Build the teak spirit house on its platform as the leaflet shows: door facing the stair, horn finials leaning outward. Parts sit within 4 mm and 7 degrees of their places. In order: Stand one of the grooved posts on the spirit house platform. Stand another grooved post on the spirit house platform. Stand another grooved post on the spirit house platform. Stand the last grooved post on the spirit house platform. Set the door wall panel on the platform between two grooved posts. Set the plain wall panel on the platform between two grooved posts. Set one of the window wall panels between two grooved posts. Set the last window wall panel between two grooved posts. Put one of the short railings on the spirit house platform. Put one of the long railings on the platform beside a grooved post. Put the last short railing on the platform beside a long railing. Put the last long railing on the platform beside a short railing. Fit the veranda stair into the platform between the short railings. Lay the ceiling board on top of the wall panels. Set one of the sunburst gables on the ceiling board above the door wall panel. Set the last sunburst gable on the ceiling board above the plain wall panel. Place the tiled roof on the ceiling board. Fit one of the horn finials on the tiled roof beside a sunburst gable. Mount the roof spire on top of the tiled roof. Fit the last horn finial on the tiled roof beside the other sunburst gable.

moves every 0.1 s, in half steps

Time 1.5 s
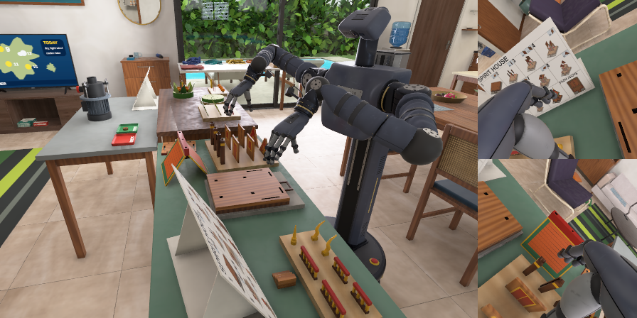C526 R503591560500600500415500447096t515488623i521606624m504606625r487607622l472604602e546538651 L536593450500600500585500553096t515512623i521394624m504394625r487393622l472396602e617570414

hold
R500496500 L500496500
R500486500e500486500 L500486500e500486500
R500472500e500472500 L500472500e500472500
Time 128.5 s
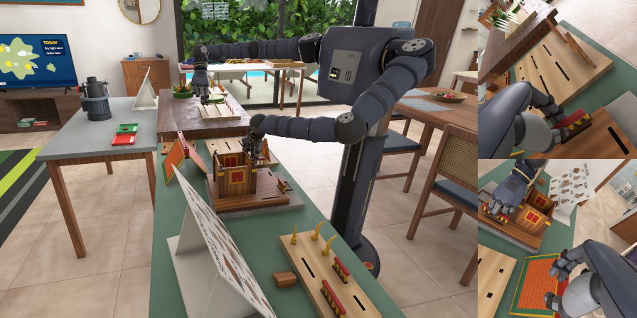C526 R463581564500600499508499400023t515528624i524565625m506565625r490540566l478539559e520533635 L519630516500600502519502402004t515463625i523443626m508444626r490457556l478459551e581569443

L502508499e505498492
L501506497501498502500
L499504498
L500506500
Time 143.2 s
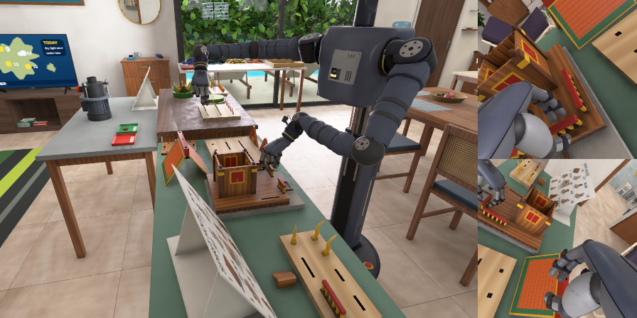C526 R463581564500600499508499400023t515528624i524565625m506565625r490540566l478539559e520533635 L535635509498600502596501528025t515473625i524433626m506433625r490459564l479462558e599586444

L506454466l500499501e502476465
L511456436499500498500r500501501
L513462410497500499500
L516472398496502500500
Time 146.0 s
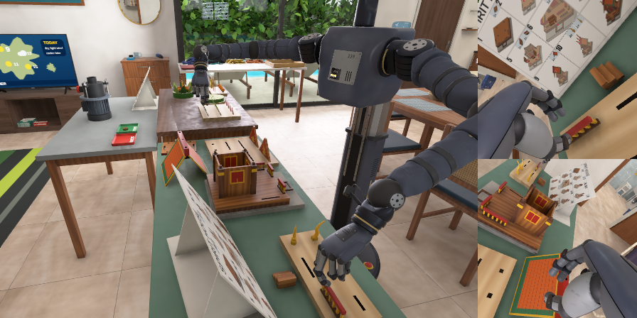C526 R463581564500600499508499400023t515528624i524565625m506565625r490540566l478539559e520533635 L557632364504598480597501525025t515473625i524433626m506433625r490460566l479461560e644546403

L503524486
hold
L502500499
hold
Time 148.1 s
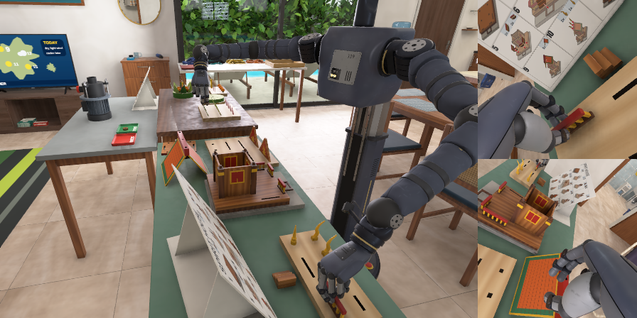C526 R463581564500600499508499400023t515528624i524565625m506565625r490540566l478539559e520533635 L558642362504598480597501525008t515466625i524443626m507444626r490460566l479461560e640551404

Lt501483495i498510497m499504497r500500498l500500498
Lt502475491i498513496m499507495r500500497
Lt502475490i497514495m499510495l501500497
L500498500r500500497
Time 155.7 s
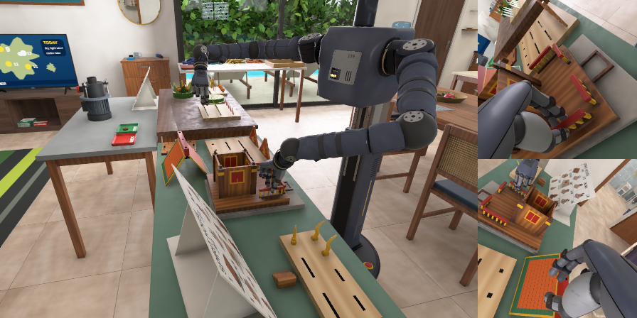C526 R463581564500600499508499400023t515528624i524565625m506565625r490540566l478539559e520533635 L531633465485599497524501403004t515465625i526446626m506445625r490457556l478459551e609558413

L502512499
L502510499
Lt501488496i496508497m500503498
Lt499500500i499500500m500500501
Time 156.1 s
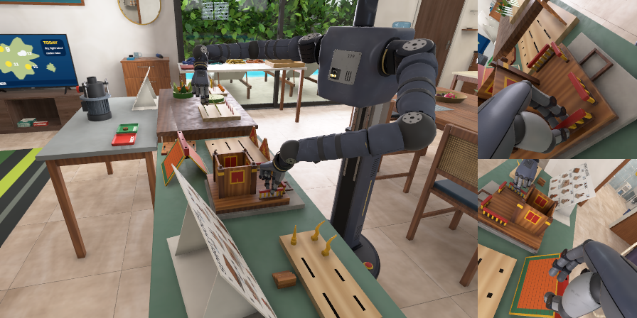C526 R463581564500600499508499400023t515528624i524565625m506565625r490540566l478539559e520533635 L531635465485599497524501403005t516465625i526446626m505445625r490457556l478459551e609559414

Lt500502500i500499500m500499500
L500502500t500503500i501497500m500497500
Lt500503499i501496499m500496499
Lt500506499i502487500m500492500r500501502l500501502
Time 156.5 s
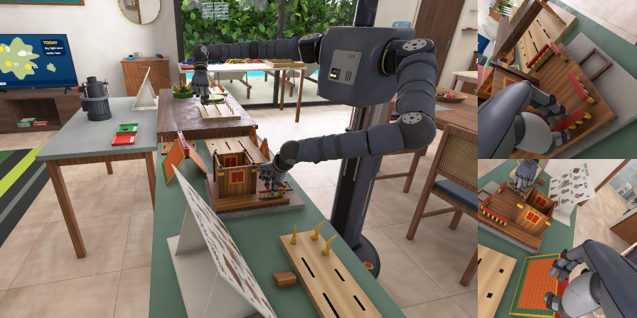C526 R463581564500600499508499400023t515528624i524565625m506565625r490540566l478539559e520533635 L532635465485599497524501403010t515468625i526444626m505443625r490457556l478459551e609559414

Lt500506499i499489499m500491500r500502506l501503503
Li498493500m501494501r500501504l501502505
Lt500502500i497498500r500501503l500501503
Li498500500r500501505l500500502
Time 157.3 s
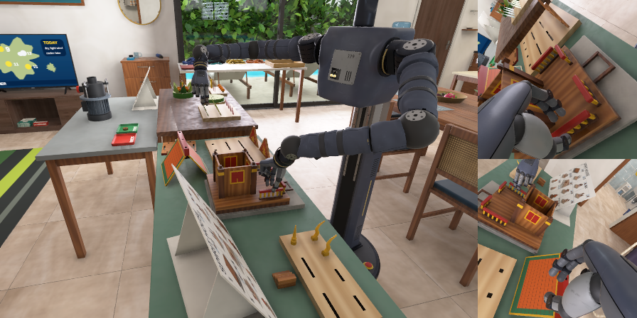C526 R463581564500600499508499400023t515528624i524565625m506565625r490540566l478539559e520533635 L532630464485599497526501403027t515474624i524432626m506432626r490460565l478461557e611557412

L501462461503470501500
L501474461503466501500t500506500
L502484465503464501500l500500501
L502488465503462501500
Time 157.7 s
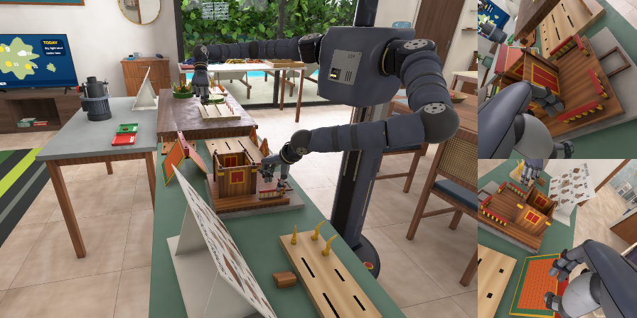C526 R463581564500600499508499400023t515528624i524565625m506565625r490540566l478539559e520533635 L532624456485599495548503412047t515484624i524422625m506422626r490460566l479461559e617552408

L500492466504460500500
L501492468504462500500
L501494468503462501500
L500494466502462499500
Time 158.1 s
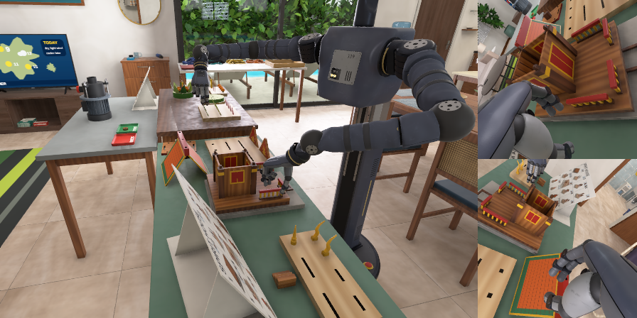C526 R463581564500600499508499400023t515528624i524565625m506565625r490540566l478539559e520533635 L532622449487599493571505430048t515485624i524422625m506422626r490460566l479461559e623550406

L500496466502462499500
L500496466503462501500
L501496468503462501500
L502498465503460501500
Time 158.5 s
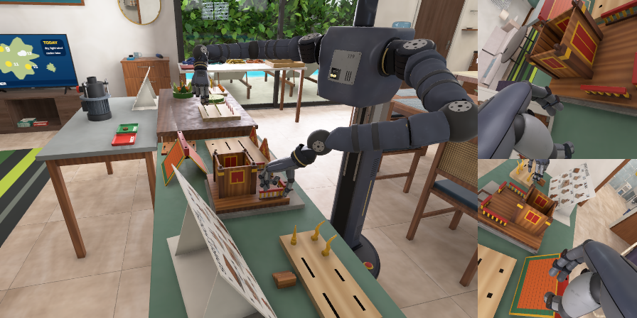C526 R463581564500600499508499400023t515528624i524565625m506565625r490540566l478539559e520533635 L532621441489599492588506452048t515485624i524422625m506422626r490460566l479461559e628550405

L502500465503460501500e520510501
L503500467503462501500
L500498466503462501500
L500502466504462499500
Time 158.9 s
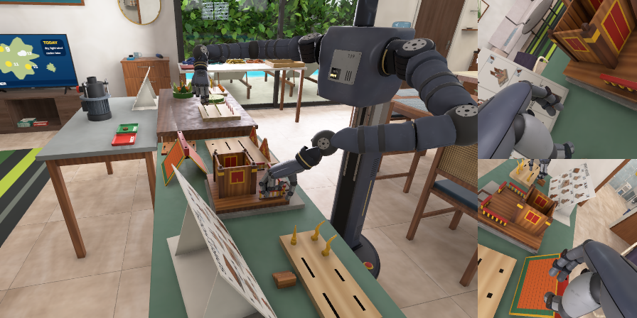C526 R463581564500600499508499400023t515528624i524565625m506565625r490540566l478539559e520533635 L532621434490599491597508479048t515485624i524422625m506422626r490460566l479461559e632553405

L500502466504462500500
L500502466503462501500
L500502466503460501500
L501502468502462499500
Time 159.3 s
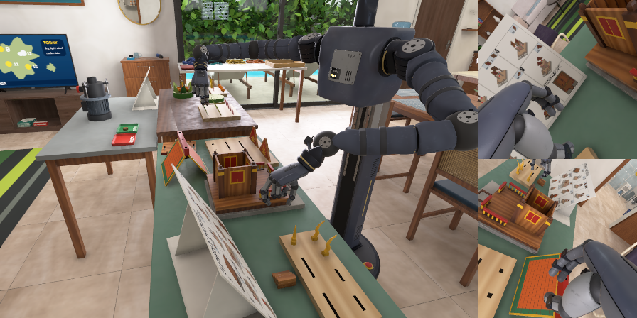C526 R463581564500600499508499400023t515528624i524565625m506565625r490540566l478539559e520533635 L532621427493599491599508508048t515485624i524422625m506422626r490460566l479461559e634557407

L501502468502462499500
L500502466501462502500
L500504466503462501500e493510505
L500504466502462499500
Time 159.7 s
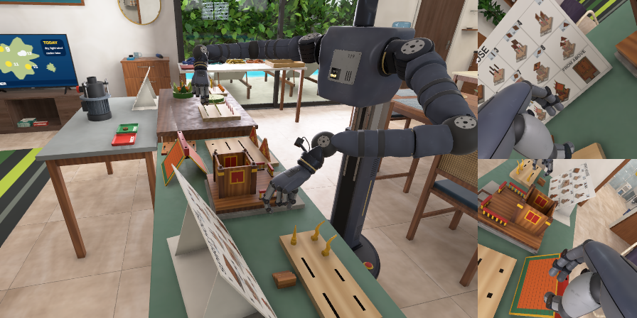C526 R463581564500600499508499400023t515528624i524565625m506565625r490540566l478539559e520533635 L533622419495600492593508535048t515485624i524422625m506422626r490460566l479461559e634559408

L500504466502462499500
L500506466503462501500
L502508465503462501500
L500506466502462499500
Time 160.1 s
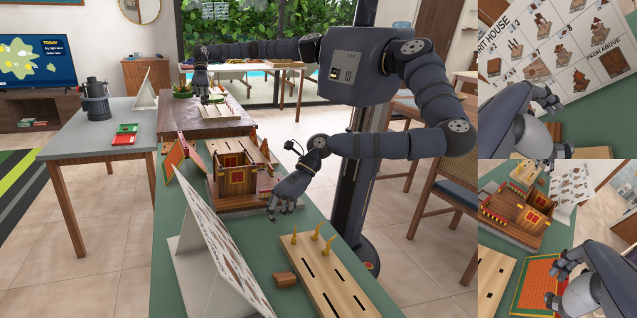C526 R463581564500600499508499400023t515528624i524565625m506565625r490540566l478539559e520533635 L533623412496600493580507560048t515485624i524422625m506422626r490460566l479461559e631562409

L501508468502462499500
L500508466503462501500
L501510468503462501500e477508508
L500508466502462499500
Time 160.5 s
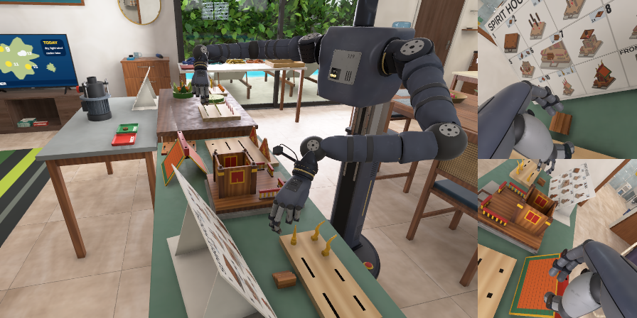C526 R463581564500600499508499400023t515528624i524565625m506565625r490540566l478539559e520533635 L533625406498600494562506578048t515485624i524422625m506422626r490460566l479461559e627565411

L500508466502462499500
L501510468503462501500
L501512468503462501500
L501514468502462499500
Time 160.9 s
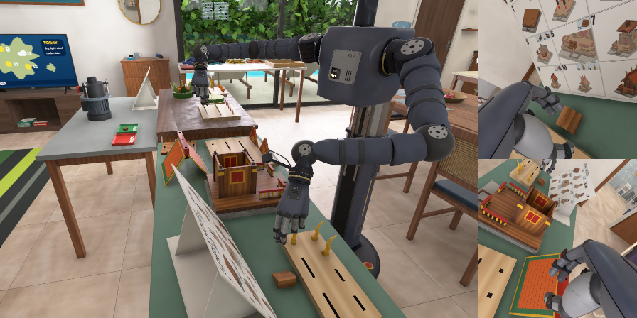C526 R463581564500600499508499400023t515528624i524565625m506565625r490540566l478539559e520533635 L533627398499600496535504594048t515485624i524422625m506422626r490460566l479461559e622567414

L501516468502462499500
L501516468503462501500
L501516468503460501500
L501520468502460499500
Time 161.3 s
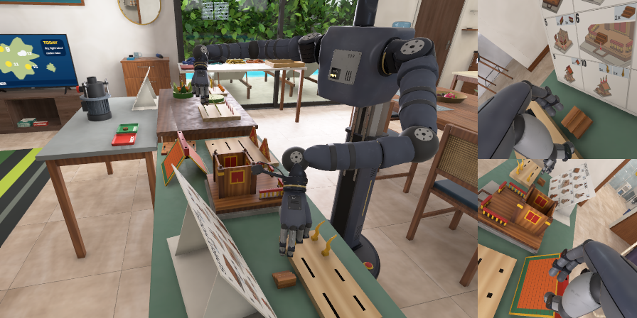C526 R463581564500600499508499400023t515528624i524565625m506565625r490540566l478539559e520533635 L533631391500600498506502600048t515485624i524422625m506422626r490460566l479461559e615570418

L501526468502462499500e458502518
L500534466503464501500
L501540468501472502500
L501546478500482500500
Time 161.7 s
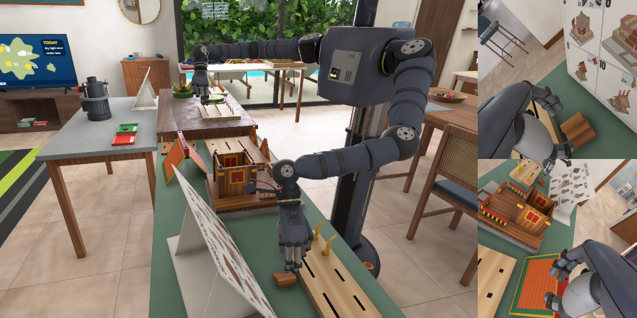C526 R463581564500600499508499400023t515528624i524565625m506565625r490540566l478539559e520533635 L533638384500600500481500598048t515485624i524422625m506422626r490460566l479461559e606571422

L502534489
L501516497500498500500
hold
hold
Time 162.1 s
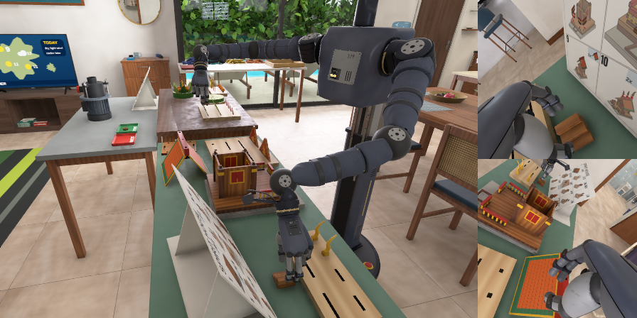C526 R463581564500600499508499400023t515528624i524565625m506565625r490540566l478539559e520533635 L533642383500600500477500597048t515485624i524422625m506422626r490460566l479461559e604572424

hold
L499514498
L499528498
L500534500
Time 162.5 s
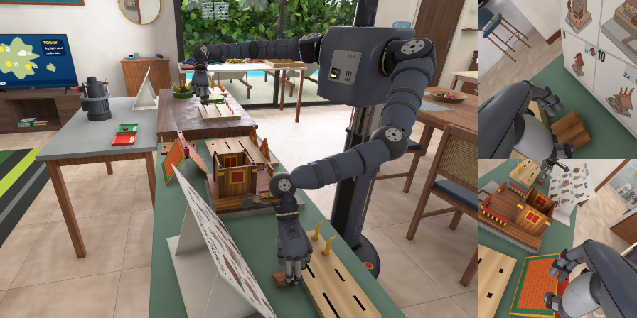C526 R463581564500600499508499400023t515528624i524565625m506565625r490540566l478539559e520533635 L533645382500600500477500597048t515485624i524422625m506422626r490460566l479461559e603573426

L500530500
L500524500
L500518500
hold
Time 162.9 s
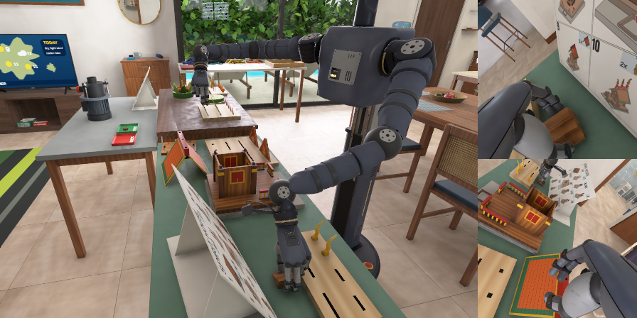C526 R463581564500600499508499400023t515528624i524565625m506565625r490540566l478539559e520533635 L533651383500600500477500597048t515485624i524422625m506422626r490460566l479461559e600574428

L500502500
hold
Lt500494500i500505500m500505500
hold
Li500505500m500505500
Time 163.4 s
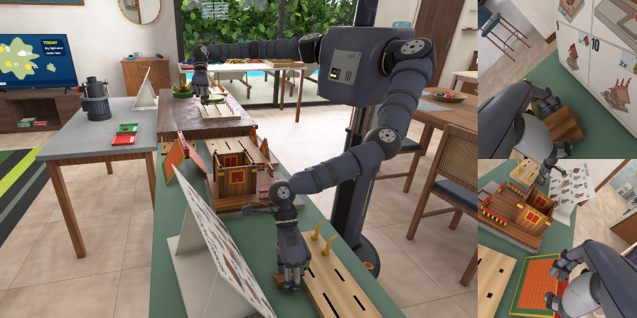C526 R463581564500600499508499400023t515528624i524565625m506565625r490540566l478539559e520533635 L533651382500600500477500597039t515481624i524426625m506426626r490460566l479461559e600574429

Lt500495500i500505500m500506500
Li500505500
Lt500496500i500506500m500506500
Lt500499500i500501500m500501500
Lt501492498i499503499m500504498r500500499l500500499
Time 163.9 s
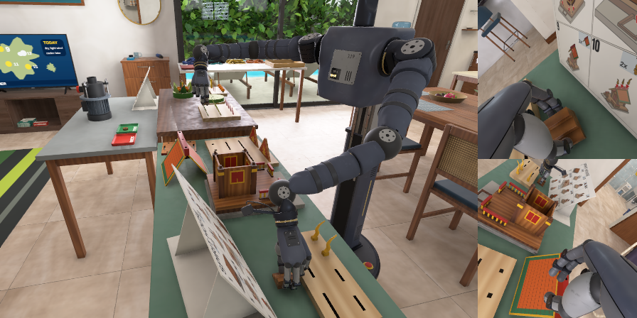C526 R463581564500600499508499400023t515528624i524565625m506565625r490540566l478539559e520533635 L533651382500600500477500597034t515479625i524430626m506430626r490460566l479461559e600574429

Lt501485496i499506498m500506497r500500497l501500497
Lt502481495i499508498m499508497
L500494500r500500497l501499497
L500480500500504500500t502481496m499508498r500500497l501499497
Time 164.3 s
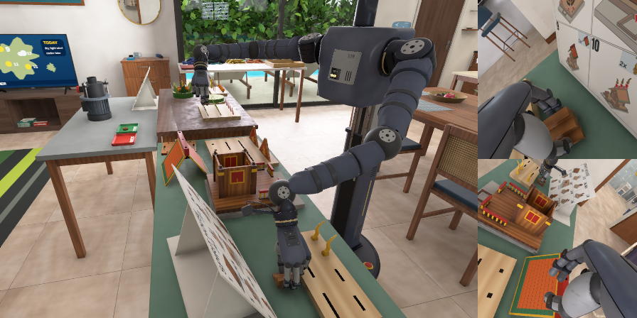C526 R463581564500600499508499400023t515528624i524565625m506565625r490540566l478539559e520533635 L533651382500600500477500597033t515478624i524431625m506431625r490460563l479461556e601574428

L500470500500514500500
L500470500500528500500r500500497l500500498
L500474500500538500500i499508498r500500497l500500498
L500478500500540500500e543486467
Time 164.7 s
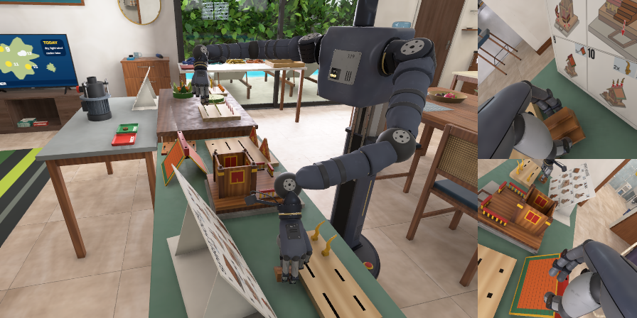C526 R463581564500600499508499400023t515528624i524565625m506565625r490540566l478539559e520533635 L533645382500600500495500600032t515478625i524431625m506431625r490460560l479460554e608573423

L498484501500540500500
L496488500500540500500r500499498l500499498
L496494501500540500500
L498502501501538502500
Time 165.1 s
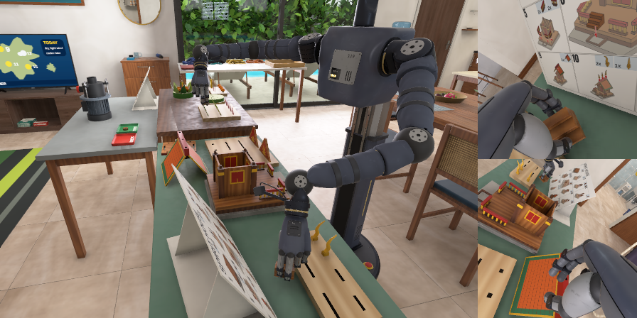C526 R463581564500600499508499400023t515528624i524565625m506565625r490540566l478539559e520533635 L532642382501600500521500598032t515478625i524431625m506431625r490460558l479460552e615570418

L498510501501538502500r500499499l500499499
L498514501500540500500
L498520501500538500500
L499526498501534502500r499498499
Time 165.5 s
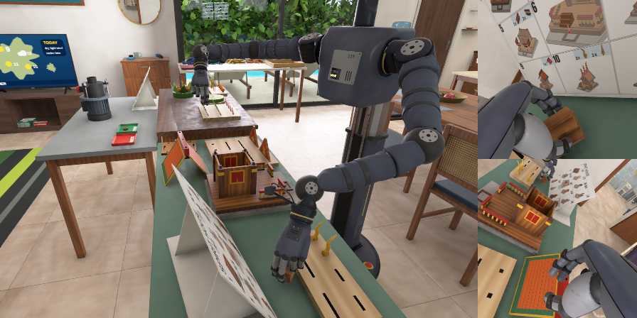C526 R463581564500600499508499400023t515528624i524565625m506565625r490540566l478539559e520533635 L532645383500600500551500586032t515478625i524431625m506431625r490459556l478458551e620570416

L500522500501526502500
L500512500
hold
hold
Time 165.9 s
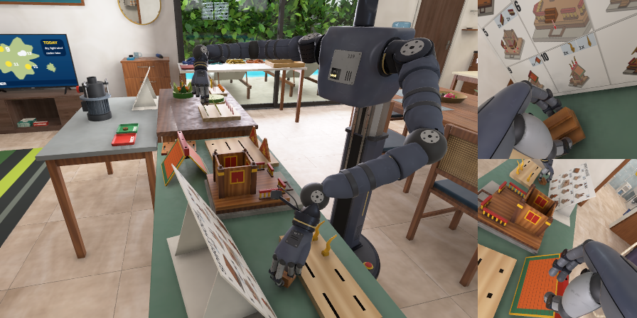C526 R463581564500600499508499400023t515528624i524565625m506565625r490540566l478539559e520533635 L532648383500600500561500580032t515478625i524431625m506431625r490457556l478458550e621570416

L500498500
L500500500502500499500
L500500500505498496500
L500502500507498495500
L500502500509498495500
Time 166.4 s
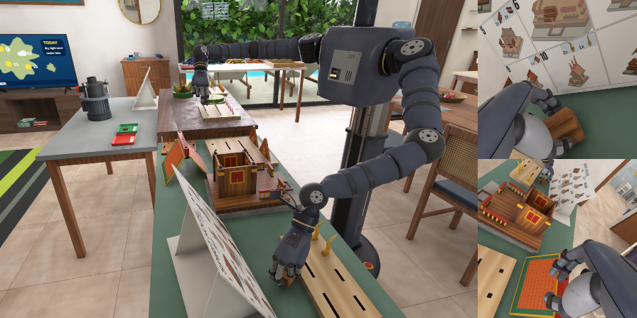C526 R463581564500600499508499400023t515528624i524565625m506565625r490540566l478539559e520533635 L532648383501600502560497580032t515478625i524431625m506431625r490457556l478458550e620570416

L500502500507498495500
L500504500
L500506500
hold
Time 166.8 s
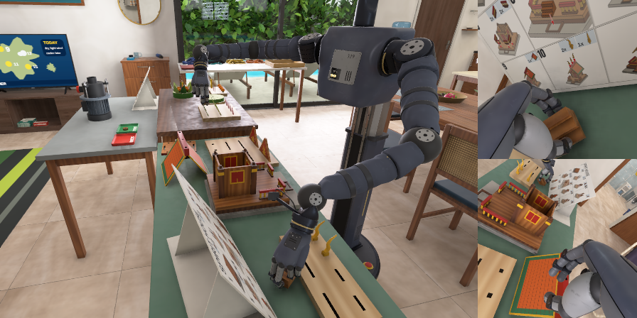C526 R463581564500600499508499400023t515528624i524565625m506565625r490540566l478539559e520533635 L532650383504600506559493580032t515478625i524431625m506431625r490457556l478458550e618570417

L500506500
L500510500
L500510500e494498500
L500506500
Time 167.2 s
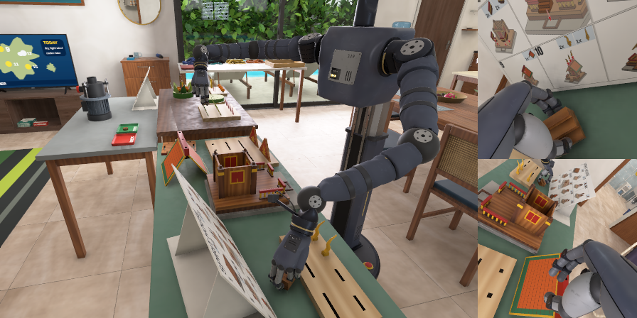C526 R463581564500600499508499400023t515528624i524565625m506565625r490540566l478539559e520533635 L532651383504600506559493580032t515478625i524431625m506431625r490457556l478458550e617570417

hold
hold
hold
Lt501490498i499503499m500504499
Lt501500500i500500501m500501500
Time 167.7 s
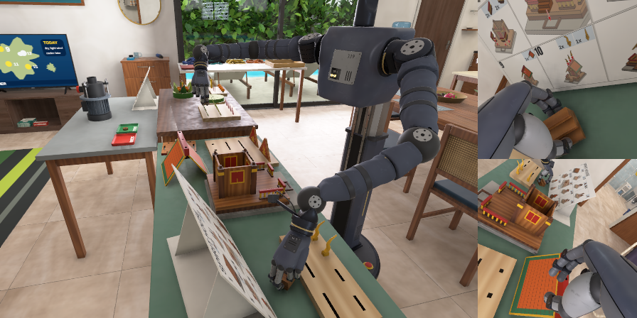C526 R463581564500600499508499400023t515528624i524565625m506565625r490540566l478539559e520533635 L532651383504600506559493581032t515479625i524431625m506431625r490457556l478458550e617570417

Lt500502500i500498500m500498500
Lt500503500i500497500m500497500
Lt500504500i500496500m500496500
Lt500508500i500493500m500492500r500501502l500501501
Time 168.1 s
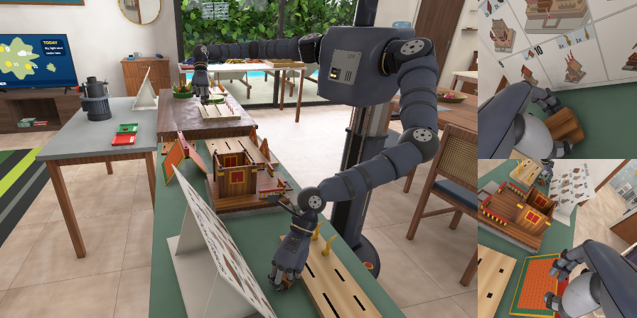C526 R463581564500600499508499400023t515528624i524565625m506565625r490540566l478539559e520533635 L532651383504600506559493580037t515480625i524428625m506428625r490457556l478458550e617570417

Lr501503503l501502505
Li500496500r500502506l500501504
Lt500501500i500498500r500501504l501502504
Lt500498500r500500503l500501504
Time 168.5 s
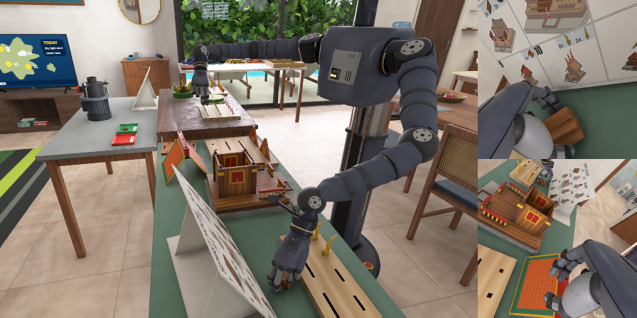C526 R463581564500600499508499400023t515528624i524565625m506565625r490540566l478539559e520533635 L532652383504600506559493580050t515487625i524422625m506422625r490460561l478461555e617570417

L500488500r500500502l501501504
L500470500r500500502l500499503
L500460500498508501500r500500502l501500502
L501464502496520500500r500500502l500500501
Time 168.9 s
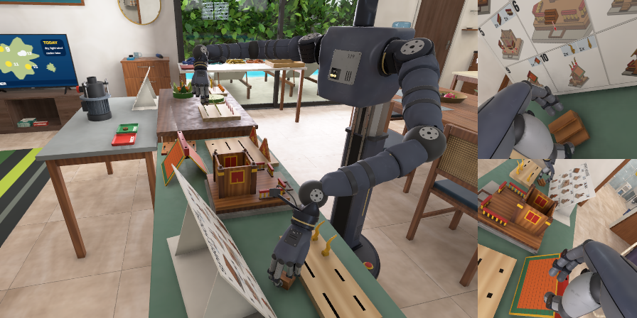C526 R463581564500600499508499400023t515528624i524565625m506565625r490540566l478539559e520533635 L532646383504600505562494578048t515485625i524422625m506422625r490460564l479461559e619568415

L501472502494530500500t500508500i500491500m500492500r500500502
L500480500492534501500t500510500i500490500m500490500r500500502
L501484502492536501500
L501486502492536501500
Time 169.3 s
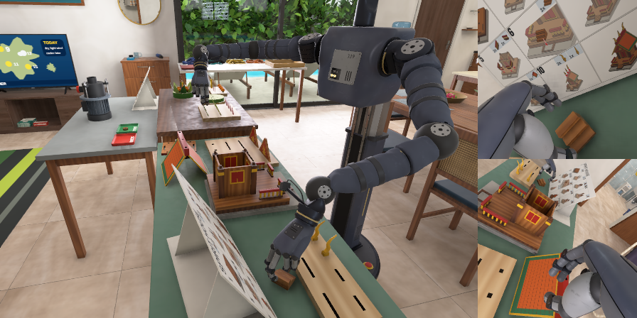C526 R463581564500600499508499400023t515528624i524565625m506565625r490540566l478539559e520533635 L532641383504600498580498560067t515494625i524412625m506412625r490460566l478461559e624565412

L501488502492536501500
L503488501492536501500
L503490501492536501500
L500490500492536501500
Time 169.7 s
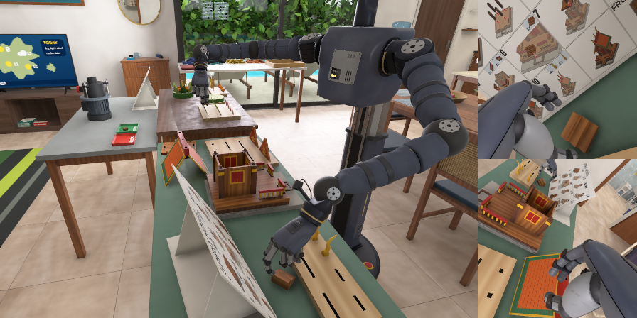C526 R463581564500600499508499400023t515528624i524565625m506565625r490540566l478539559e520533635 L532639383502600491592502540068t515495625i524412625m506412625r490460566l478461559e627562410

L501490502494536500500
L503490501494536500500e504476488
L503494503492538501500
L501494502492538501500
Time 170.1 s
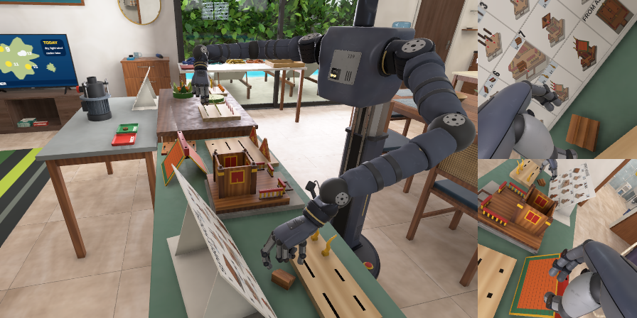C526 R463581564500600499508499400023t515528624i524565625m506565625r490540566l478539559e520533635 L532638384498599485599503510068t515495625i524412625m506412625r490460566l478461559e628558408

L503496501492536501500
L503498501492536501500
L503502503491536499500
L503504501491536499500
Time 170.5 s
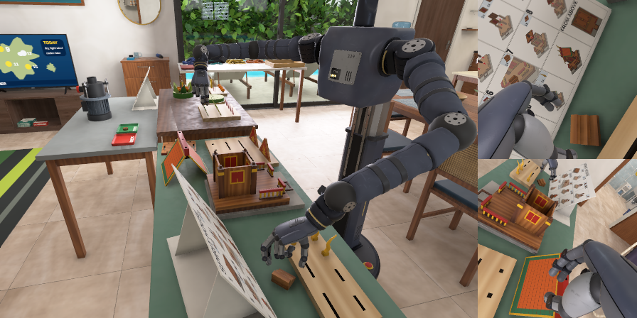C526 R463581564500600499508499400023t515528624i524565625m506565625r490540566l478539559e520533635 L532637384493598479599503484068t515495625i524412625m506412625r490460566l478461559e628558408

L501506502492536501500
L503508501492538501500
L503510501492538501500
L501512502492538501500
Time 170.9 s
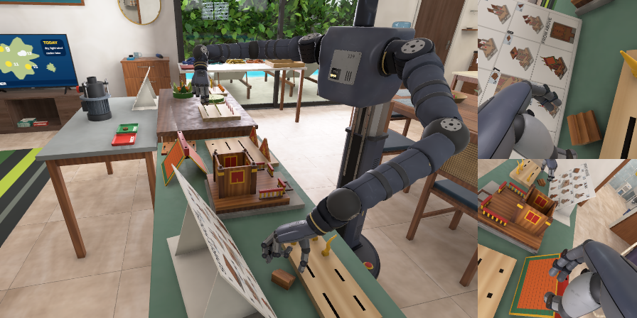C526 R463581564500600499508499400023t515528624i524565625m506565625r490540566l478539559e520533635 L532639384487596477591502458068t515495625i524412625m506412625r490460566l478461559e627561410

L501516502492536501500
L501520502492532501500
L502518499494524500500
hold
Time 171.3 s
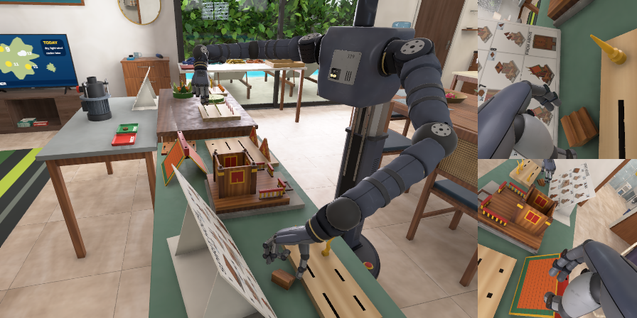C526 R463581564500600499508499400023t515528624i524565625m506565625r490540566l478539559e520533635 L532643384481595475580500440068t515495625i524412625m506412625r490460566l478461559e623565412

hold
L500498500500500500500
hold
L500500500
L500508500
L500522500500496500500
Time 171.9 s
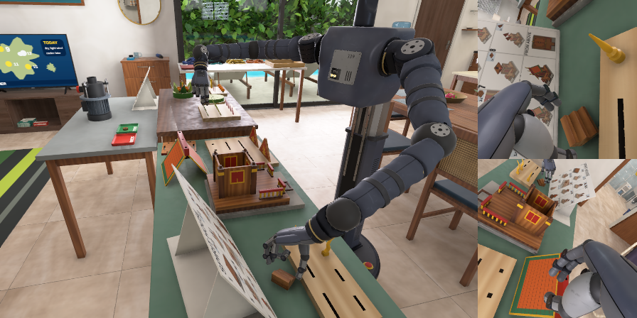C526 R463581564500600499508499400023t515528624i524565625m506565625r490540566l478539559e520533635 L532643384481595475580500440068t515495625i524412625m506412625r490460566l478461559e622566413

L500530500
L500532500
L500528500
L500524500
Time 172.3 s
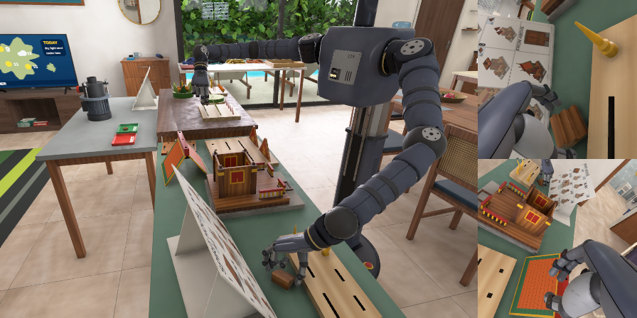C526 R463581564500600499508499400023t515528624i524565625m506565625r490540566l478539559e520533635 L532649384482595475581500441068t515495625i524412625m506412625r490460566l478461559e619569416

L500514500
hold
hold
L500500500t500496500i500505500m500504500
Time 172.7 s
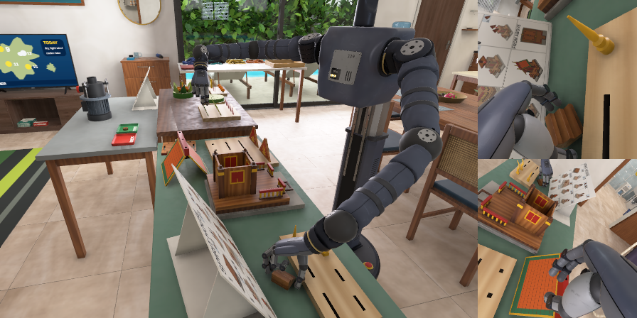C526 R463581564500600499508499400023t515528624i524565625m506565625r490540566l478539559e520533635 L532651384481595475581500441068t515495625i524412625m506412625r490460566l478461559e618570417

Lm500505500
Lt500496500i500505500m500505500
Lt500496500i500505500m500505500
Li500505500m500505500
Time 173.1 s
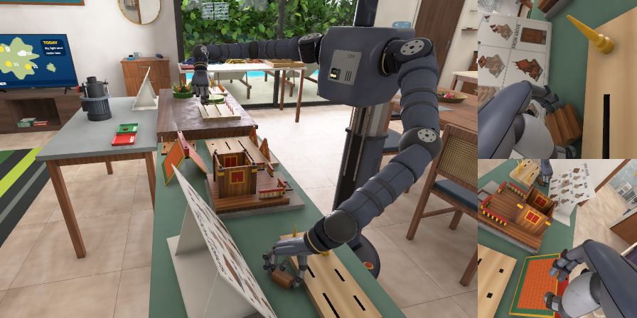C526 R463581564500600499508499400023t515528624i524565625m506565625r490540566l478539559e520533635 L532651384482595475581500441056t515490625i524419625m506418625r490460566l478461559e618570417

Lt500496500i500505500m500505500
Lt500496500i500505500m500505500
Lt500496500i500505500m500505500
Lt500496500i500505500m500505500
Lt500501500i500499500m500502500
